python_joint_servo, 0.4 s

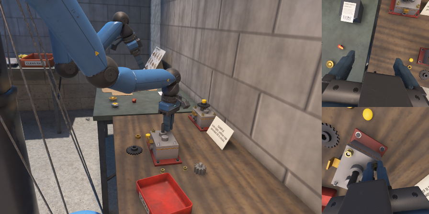R joints -33 25 61 0 -86 -99, 498 57 89, 0 0 -100, 74 67 0, 12. L joints 23 -5 139 1 -107 -22, 412 350 318, 43 16 -89, 4 -99 -16, 94. Torso joints 823. Base. Camera 257 -781 517, 22 91 -36, 97 -22 4
right.servo_j([-0.578, 0.431, 1.065, -0.001, -1.497, -1.726])
right.gripper.move(0.012)
left.servo_j([0.396, -0.094, 2.434, 0.018, -1.868, -0.384])
left.gripper.move(0.094)
torso.move(0.823)
base.move(0.000, 0.000, 0.000)

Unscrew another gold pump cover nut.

right.servo_j([-0.575, 0.432, 1.062, 0.000, -1.495, -2.541])
right.gripper.move(0.027)
left.servo_j([0.394, -0.093, 2.433, 0.017, -1.868, -0.383])
